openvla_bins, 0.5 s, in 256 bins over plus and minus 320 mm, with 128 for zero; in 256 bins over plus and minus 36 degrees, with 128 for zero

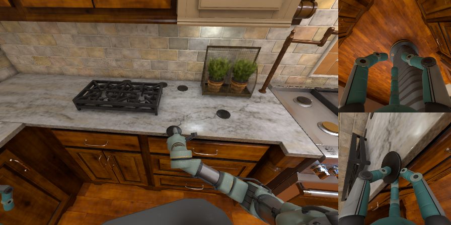R 29 123 743, -7 -20 98, 4 98 20, 6, tips 0 -18 147, 7 4 147, -6 4 147. L -437 268 355, 0 74 67, 27 -64 72, 35, tips 0 26 147, 22 -13 146, -22 -13 146. Base. Head -14 41. Camera 585, 0 -75 -66

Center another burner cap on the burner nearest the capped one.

128 117 117 128 128 128 1 128 128 128 128 128 128 128 128 128 128 128 128 128 128 128 63 128 128 128 128 128 128 128 128 128 128 128 128 128 128
